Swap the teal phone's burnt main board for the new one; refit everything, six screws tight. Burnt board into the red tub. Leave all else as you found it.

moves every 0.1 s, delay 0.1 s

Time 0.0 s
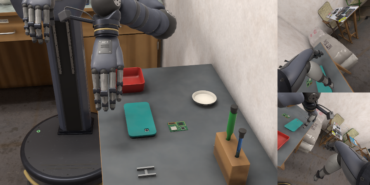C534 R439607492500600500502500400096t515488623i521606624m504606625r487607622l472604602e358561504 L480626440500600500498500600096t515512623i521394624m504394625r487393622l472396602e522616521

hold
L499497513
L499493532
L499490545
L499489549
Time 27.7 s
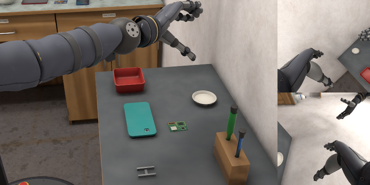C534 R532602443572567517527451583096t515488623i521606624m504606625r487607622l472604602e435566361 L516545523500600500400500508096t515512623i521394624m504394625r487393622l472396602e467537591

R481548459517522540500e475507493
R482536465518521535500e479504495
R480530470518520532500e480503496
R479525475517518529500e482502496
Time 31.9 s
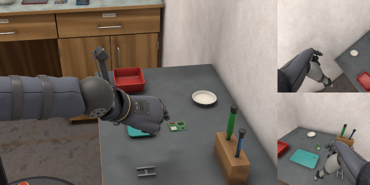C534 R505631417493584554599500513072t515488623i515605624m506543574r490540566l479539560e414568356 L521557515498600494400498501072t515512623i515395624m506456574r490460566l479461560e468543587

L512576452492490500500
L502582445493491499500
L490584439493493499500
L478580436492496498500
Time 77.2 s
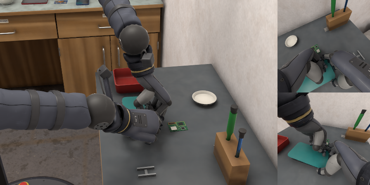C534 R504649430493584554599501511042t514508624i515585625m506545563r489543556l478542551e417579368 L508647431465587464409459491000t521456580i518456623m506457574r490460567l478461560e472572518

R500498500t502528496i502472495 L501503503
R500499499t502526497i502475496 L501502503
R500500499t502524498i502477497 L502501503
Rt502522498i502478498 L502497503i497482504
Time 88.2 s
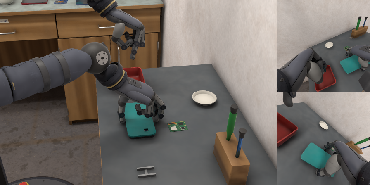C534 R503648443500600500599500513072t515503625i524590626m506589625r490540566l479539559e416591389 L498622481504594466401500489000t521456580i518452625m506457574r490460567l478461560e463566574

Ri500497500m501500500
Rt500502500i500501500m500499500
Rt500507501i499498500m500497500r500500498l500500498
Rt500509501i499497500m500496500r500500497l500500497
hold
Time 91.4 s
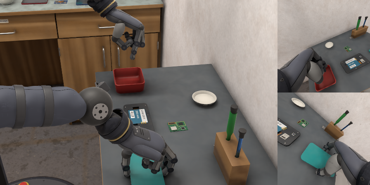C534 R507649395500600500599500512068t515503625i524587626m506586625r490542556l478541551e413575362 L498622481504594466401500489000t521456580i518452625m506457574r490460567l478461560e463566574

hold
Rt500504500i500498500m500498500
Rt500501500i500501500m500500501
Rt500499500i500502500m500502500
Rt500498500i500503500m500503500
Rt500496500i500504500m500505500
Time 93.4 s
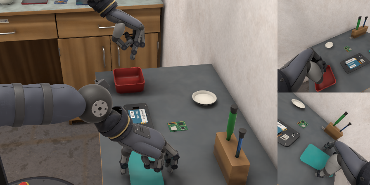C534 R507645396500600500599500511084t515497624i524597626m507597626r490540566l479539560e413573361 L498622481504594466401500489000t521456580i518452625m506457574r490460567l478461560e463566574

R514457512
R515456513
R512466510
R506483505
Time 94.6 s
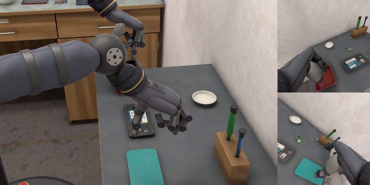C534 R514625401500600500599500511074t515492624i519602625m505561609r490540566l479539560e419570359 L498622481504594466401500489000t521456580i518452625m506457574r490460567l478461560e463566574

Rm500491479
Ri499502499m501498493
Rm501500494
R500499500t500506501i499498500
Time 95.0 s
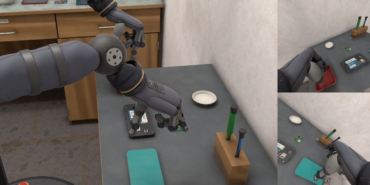C534 R514625401500600500599500511070t515488623i515603625m506544579r490540566l479539560e419570359 L498622481504594466401500489000t521456580i518452625m506457574r490460567l478461560e463566574

R501482500t500515501i500490500m500500497
R504461501t500515501i500489500
R517458503500499500500t500513500
R532468505500497501500t500512500i500490500
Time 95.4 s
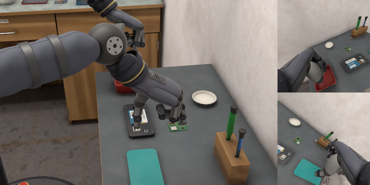C534 R514617401500600500599500511053t515501624i515593626m506544574r490540566l479539560e421568357 L498622481504594466401500489000t521456580i518452625m506457574r490460567l478461560e463566574

R545481507500496501500t500513500i500487500
R552491508500496501500t500513500i500487500
R554496508500495500500t500511500i500489500
R552497508500495500500t500501500i500498500
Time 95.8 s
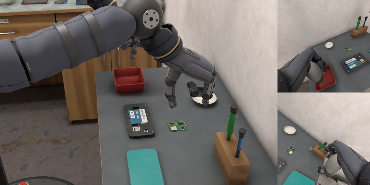C534 R535607404499600500598501517029t515517624i515578625m506544574r490540566l479539560e442567366 L498622481504594466401500489000t521456580i518452625m506457574r490460567l478461560e463566574

R545502507500496500500t501508499i501490499m500500498r500501498l500501498
R537509506500497499500t500502500i500496500m500499500r500501500l500501500
R523517503t500503500m500500501
R509522501t500508499i500491499m500500499r499500500l500499500
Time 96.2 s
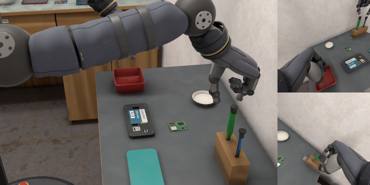C534 R552608406498600500597502523019t515523624i516571625m506544573r490540565l479539559e454565374 L498622481504594466401500489000t521456580i518452625m506457574r490460567l478461560e463566574

R500523499t500500501i499500500m500501500r500500501l500499500
R498520498t500499500i500501500
R499512499m500500501r500500501
hold
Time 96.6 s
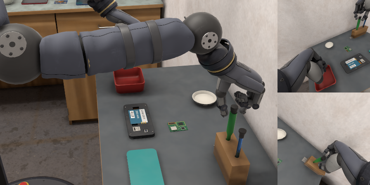C534 R554617406499600500597501523017t515524625i515569625m506544574r490540566l479539559e454567378 L498622481504594466401500489000t521456580i518452625m506457574r490460567l478461560e463566574

R500501501
hold
Rt500503500i500498500
Rt500505500i500495500
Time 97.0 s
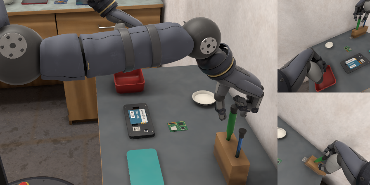C534 R554618406499600500597501523020t515523624i515571625m506544574r490540566l479539559e454567378 L498622481504594466401500489000t521456580i518452625m506457574r490460567l478461560e463566574

hold
Rt500504500i500495500
Rt500504500i500495500
Ri500495500
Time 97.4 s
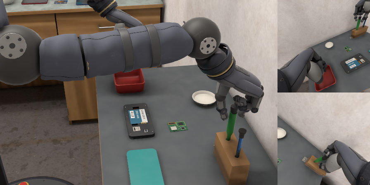C534 R554618406499600500597501523012t515527624i516566625m506544574r490540566l479539559e454567378 L498622481504594466401500489000t521456580i518452625m506457574r490460567l478461560e463566574

Rt500504500i500495500
Rt500504500i500495500
Ri500495500
hold
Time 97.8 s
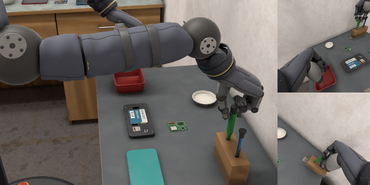C534 R554618406499600500597501523006t515531624i516561626m506544574r490540566l479539559e454567378 L498622481504594466401500489000t521456580i518452625m506457574r490460567l478461560e463566574

Rt501508498i502491497m500500499r500500499
Rt502520493i504481492m500500497r500500497l500501498
Rt503530487i505472486l501500497
Ri504474487m500500497r500500497l501501497
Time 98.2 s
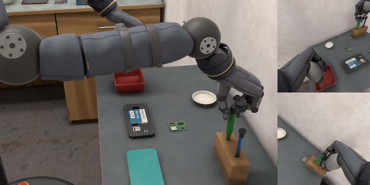C534 R554618406499600500597501523003t515532624i517558625m506544573r490540565l479539559e454567378 L498622481504594466401500489000t521456580i518452625m506457574r490460567l478461560e463566574

Ri503473486m500500497r500500497l501501497
Rt506528488m500500497r500500497
Rm500500497r500500497l500500498
Rt507528488m500500497r500500497l500500498
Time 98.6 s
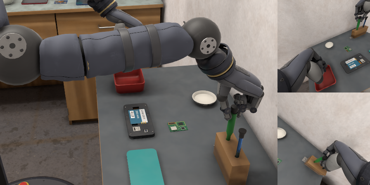C534 R554618406499600500597501523002t513534624i517557625m506544569r490540561l479540555e454567378 L498622481504594466401500489000t521456580i518452625m506457574r490460567l478461560e463566574

hold
Rm500500497r500501497l500501498
hold
hold
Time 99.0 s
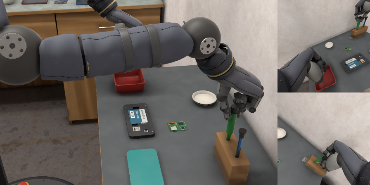C534 R554618406499600500597501523002t514534624i517557625m506544565r490541557l479541552e454567378 L498622481504594466401500489000t521456580i518452625m506457574r490460567l478461560e463566574

Rt507529488m500501498r500501499l500501499
hold
hold
Rr499501499l500500499
R500499500
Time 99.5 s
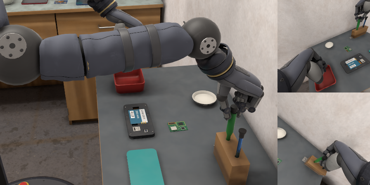C534 R554618406499600500597501523002t514534624i517557625m506545563r490542556l478542551e454567378 L498622481504594466401500489000t521456580i518452625m506457574r490460567l478461560e463566574

hold
hold
R500499500t508529488
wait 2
R500488500
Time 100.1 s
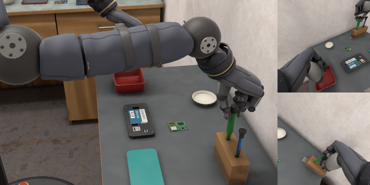C534 R554618406499600500597501523003t517534624i517557625m506545563r490543556l478542551e454567378 L498622481504594466401500489000t521456580i518452625m506457574r490460567l478461560e463566574

R500476500
R500471499
R499472499
R500472500t502529487i504473487r500501500
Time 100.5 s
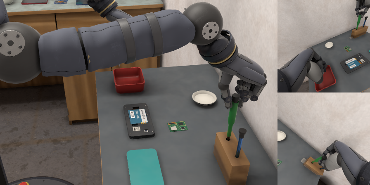C534 R554609406499600500597501523002t519534624i517557625m506545563r490543556l478542551e455564376 L498622481504594466401500489000t521456580i518452625m506457574r490460567l478461560e463566574

R501474500
R500484500
R500494500
hold
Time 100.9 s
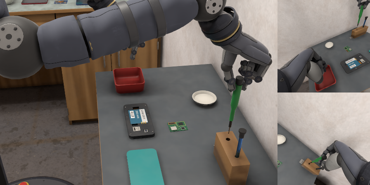C534 R554600406499600500597501523002t518534624i517558626m506545563r490543556l478542551e456562374 L498622481504594466401500489000t521456580i518452625m506457574r490460567l478461560e463566574

hold
hold
L501501500500500499500
L505504499501500497500
L509508497503499495500
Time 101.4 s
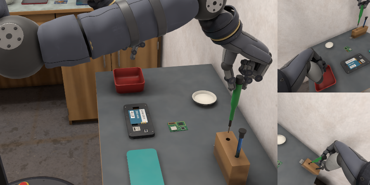C534 R554600406499600500597501523002t518534624i517558626m506545563r490543556l478542551e456562375 L499622481505594466401501489000t521456580i518452625m506457574r490460567l478461560e463566574

L513511496505498492500e498513485
L517513495506497489500e495518481
L518515493508496486500e493522477
L517516492509496484500e490524473
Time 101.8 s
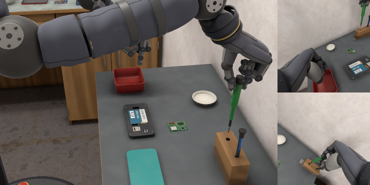C534 R554600406499600500597501523002t518534624i517558626m506545563r490543556l478542551e456562375 L506628479518595474402515486000t521456580i518452625m506457574r490460567l478461560e461573566

Rt501528488i504472486 L515516491510496482500e487525469
L512515489512496481500e484525466
L506513486513496481500e481525463
L500510484512496480500e478524462
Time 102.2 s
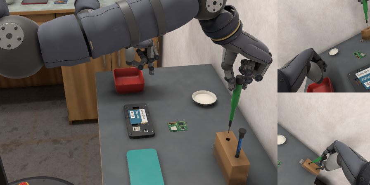C534 R554600406499600500597501523002t517534624i517558626m506545563r490543556l478542551e456562375 L512633476541590488409539485000t521456580i518452625m506457574r490460567l478461560e456581556

L494506483512497480500e476522462
L489503481513498481500e475519463
L484501479512498482500e475515463
L481498479511499483500e475512465
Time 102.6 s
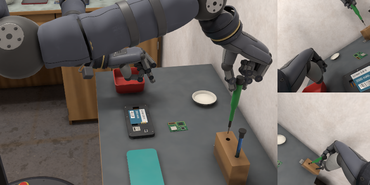C534 R554600406499600500597501523002t516534624i517558626m506545563r490543556l478542551e456562375 L511636469565576506425565491000t521456580i518452625m506457574r490460567l478461560e446591540

L480496479510500485500e476509469
L479496480508501488500e478506473
L481495482507501490500e482504477
L484495485506501492500e486502482
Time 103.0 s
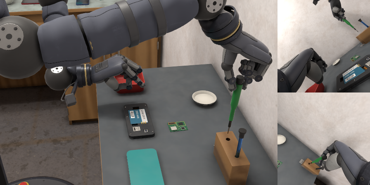C534 R554600406499600500597501523002t516534624i517558626m506545563r490543556l478542551e456562375 L502634460581557516442582502000t521456580i518452625m506457574r490460567l478461560e434595525

L488497489504501494500e490502487
L493498494
L497499498500500499500
L500500500500500499500
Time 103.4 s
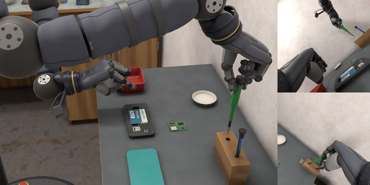C534 R554600406499600500597501523002t516534624i517558626m506545563r490543556l478542551e456562375 L498632456585550518449585507000t521456580i518452625m506457574r490460567l478461560e431595521

hold
hold
R477500508500504499500e484505488
R454500516499508499500
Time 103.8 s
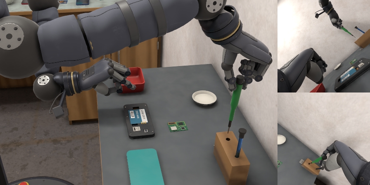C534 R554600406499600500597501523002t516534624i517558626m506545563r490543556l478542551e456562375 L498632456585549518449586507000t521456580i518452625m506457574r490460567l478461560e431595521

R444501519499510499500
R446501519500511499500
R449505519501511500500
R452509518500511501500
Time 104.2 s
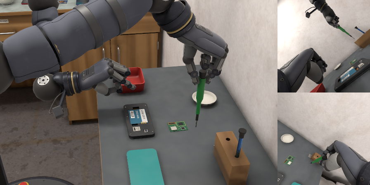C534 R533600413501600499600499509002t516534624i517558626m506545563r490543556l478542551e443568368 L497632456585549518449586507000t521456580i518452625m506457574r490460567l478461560e431595521

R454513517500511501500 L501500501
R454515517500511501500
R454516517500511501500
R456515517500511501500
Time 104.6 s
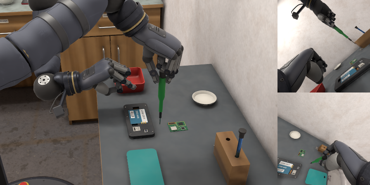C534 R513605421501600500600499493002t516534624i517558626m506545563r490543556l478542551e431575368 L498632456585549518449586507000t521456580i518452625m506457574r490460567l478461560e431595521

R466516513500511500500
R477516509500510500500
R489511504500506501500
hold
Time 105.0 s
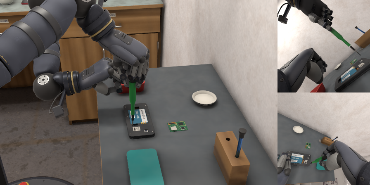C534 R498612427501600500597499476002t516534624i517558626m506545563r490543556l478542551e421582373 L498632456585549518449586507000t521456580i518452625m506457574r490460567l478461560e431595521

hold
hold
hold
R500502501 L500502500
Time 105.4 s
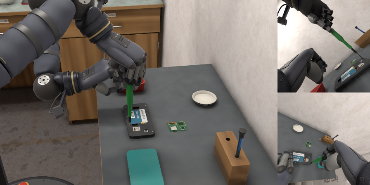C534 R498613427500600500597500475002t516534624i517558626m506545563r490543556l478542551e422582373 L498632456585549518449586507000t521456580i518452625m506457574r490460567l478461560e431595521

R500504501e502503499 L500504500e499505500
R500504500e502503498 L500504500e499506501
Le500503501
R500499500 L500499500
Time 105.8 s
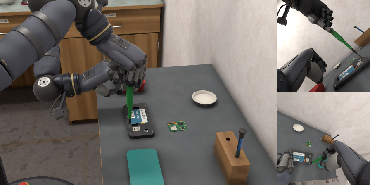C534 R498614427500600500597500475002t516534624i517558626m506545563r490543556l478542551e422583373 L498634456585549518449586507000t521456580i518452625m506457574r490460567l478461560e431597521

hold
hold
hold
R499502500499500498500
R498504500498500497500
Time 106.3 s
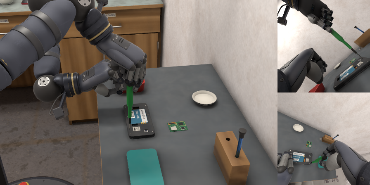C534 R498614427501600500597499475002t516534624i517558626m506545563r490543556l478542551e422583373 L498633456585549518449586507000t521456580i518452625m506457574r490460567l478461560e431597521

R499504500
R500504501
hold
R500501500
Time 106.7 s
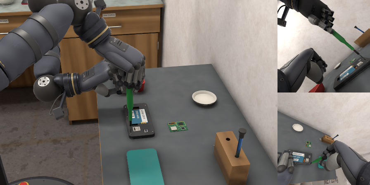C534 R497616427503600498597497475002t516534624i517558626m506545563r490543556l478542551e421583373 L498633456585549518449586507000t521456580i518452625m506457574r490460567l478461560e431597521

hold
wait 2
R499501499
hold
R500500500t504528488
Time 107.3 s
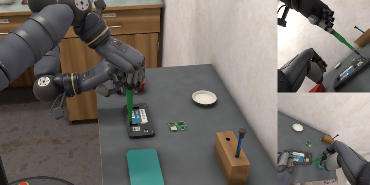C534 R497616427503600498597497475002t516534624i517558626m506545563r490543556l478542551e421583373 L498634456585549518449586507000t521456580i518452625m506457574r490460567l478461560e431597521

hold
hold
hold
hold
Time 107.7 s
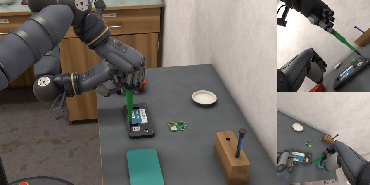C534 R497616427503600498597497475002t517534624i517558626m506545563r490543556l478542551e420583373 L498634456585549518449586507000t521456580i518452625m506457574r490460567l478461560e431597521

hold
hold
R501500501
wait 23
R499499500
hold
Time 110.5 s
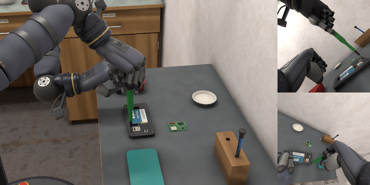C534 R498616427503600498597497475002t517534624i517558626m506545563r490543556l478542551e421583373 L498634456585549518449586507000t521456580i518452625m506457574r490460567l478461560e431597521

R499500500
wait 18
R500500499
hold
hold
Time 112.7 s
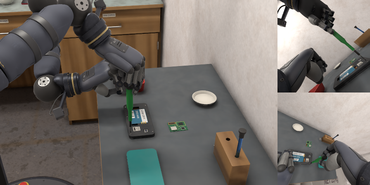C534 R497616427503600498597497475002t517534624i517558626m506545563r490543556l478542551e420583373 L498634456585549518449586507000t521456580i518452625m506457574r490460567l478461560e431597521

R500499500501500501500
hold
R500500500500500500500
hold
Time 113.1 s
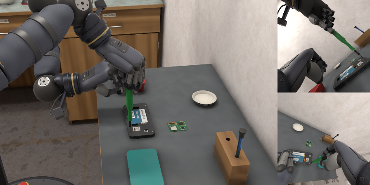C534 R497616427502600499597498475002t517534624i517558626m506545563r490543556l478542551e421583373 L498634456585549518449586507000t521456580i518452625m506457574r490460567l478461560e431597521

hold
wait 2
R500500501 L500501500
hold
hold
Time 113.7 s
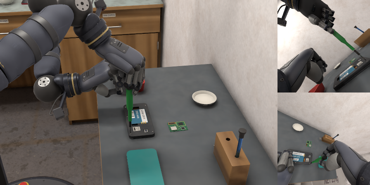C534 R497616427502600499597498475002t517534624i517558626m506545563r490543556l478542551e421583373 L498634456585549518449586507000t521456580i518452625m506457574r490460567l478461560e431597521

R500500500
hold
hold
hold
R500500499
hold
R500500500
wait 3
R500498500
